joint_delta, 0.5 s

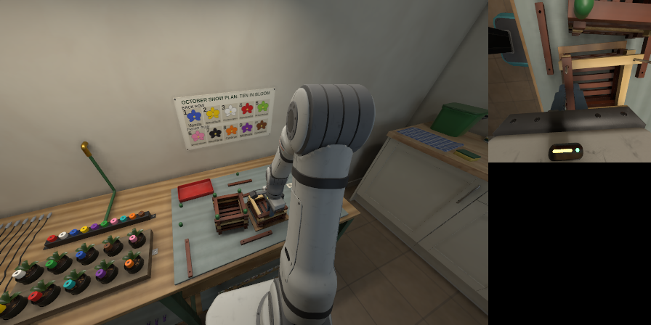R joints 13 16 135 0 29 -112, 411 -82 98, 0 0 -100, 99 14 0, 15. Torso joints 502. Camera 8 131 726, 77 -17 -62, -22 -98 0

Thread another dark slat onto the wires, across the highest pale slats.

R500500501501498499514
